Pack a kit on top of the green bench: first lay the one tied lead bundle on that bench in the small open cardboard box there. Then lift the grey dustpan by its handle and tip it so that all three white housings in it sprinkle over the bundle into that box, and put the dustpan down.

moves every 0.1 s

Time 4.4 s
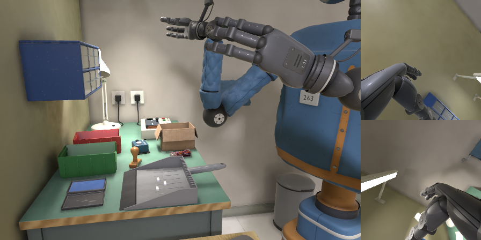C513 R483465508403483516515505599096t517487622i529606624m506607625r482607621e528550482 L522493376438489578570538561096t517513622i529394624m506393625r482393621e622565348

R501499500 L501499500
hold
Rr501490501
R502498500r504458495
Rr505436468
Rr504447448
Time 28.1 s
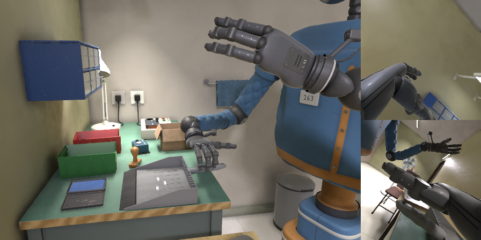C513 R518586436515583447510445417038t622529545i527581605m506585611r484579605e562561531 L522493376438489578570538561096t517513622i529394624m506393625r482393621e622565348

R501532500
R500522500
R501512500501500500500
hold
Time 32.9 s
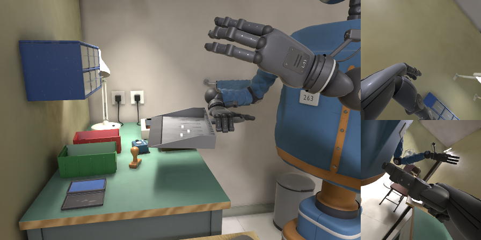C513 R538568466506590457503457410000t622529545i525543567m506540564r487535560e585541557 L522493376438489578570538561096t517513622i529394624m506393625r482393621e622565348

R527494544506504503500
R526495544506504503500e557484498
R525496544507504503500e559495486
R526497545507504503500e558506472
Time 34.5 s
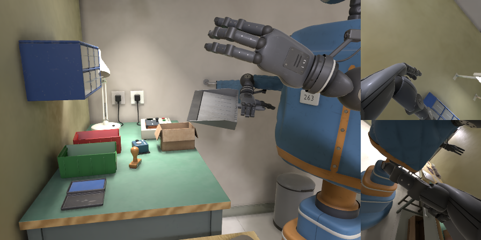C513 R574570534490599487485485402000t622529545i525543567m506540564r487535560e646527535 L522493376438489578570538561096t517513622i529394624m506393625r482393621e621565348

hold
R501498500
hold
R501497499
R501490498499501499500e497504500
R500482496497502495500e492506505
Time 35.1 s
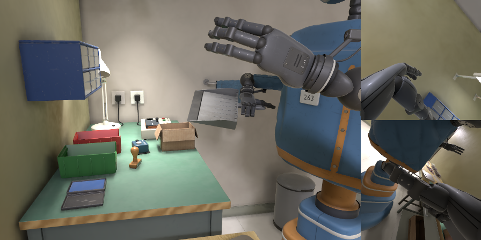C513 R574568534492599486483485403000t622529545i525543567m506540564r487535560e646528535 L522493376438489578570538561096t517513622i529394624m506393625r482393621e621565348

R499474494494503490500e490498514
R497468494492503488500
R495465495492503487500e485487524
R493465495492504486500e480498521
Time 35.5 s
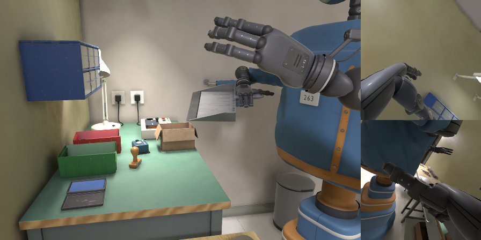C513 R573556532509597476476479405000t622529545i525543567m506540564r487535560e641524543 L522493376438489578570538561096t517513622i529394624m506393625r482393621e621565348

R491466496492504486500e475507519
R489467497492504487500e476501520
R487467499492504487500e478494521
R486467500492504487500e472497520
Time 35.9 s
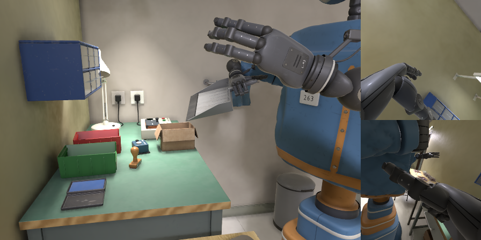C513 R568541530529589464465474410000t622529545i525543567m506540564r487535560e631524553 L522493376438489578570538561096t517513622i529394624m506393625r482393621e621565348

R485469501492504487500e470506516
R484471502493504487500e471503515
R486477502494503490500e475501512
R490483502496502493500e480505507
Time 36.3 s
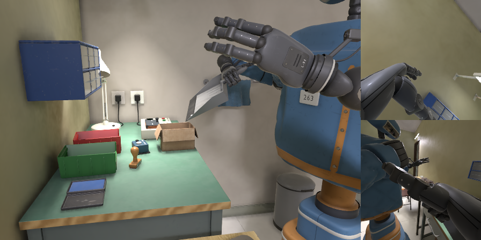C513 R562529531543577453455473415000t622529545i525543567m506540564r487536560e619525559 L522493376438489578570538561096t517513622i529394624m506393625r482393621e621565348

R496491501498501497500e489507502
hold
R501498499
hold
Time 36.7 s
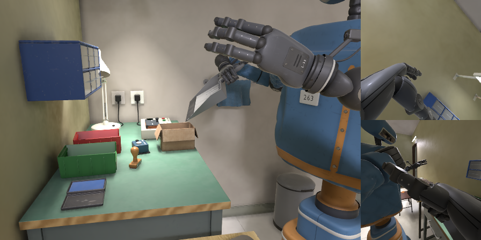C513 R560527531546574450453473416000t622529545i525543567m506540564r487536560e616527560 L522493376438489578570538561096t517513622i529394624m506393625r482393621e621565348

hold
hold
hold
hold
R503498499
